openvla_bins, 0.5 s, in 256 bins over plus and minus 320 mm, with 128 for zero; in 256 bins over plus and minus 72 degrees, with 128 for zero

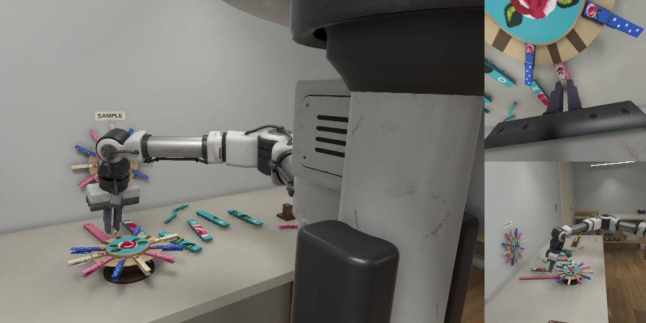R -325 163 841, -20 88 42, -81 10 -58, 9. Base. Camera 398, 2 -98 -20

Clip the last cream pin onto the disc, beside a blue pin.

131 129 124 128 128 128 0 128 128 128
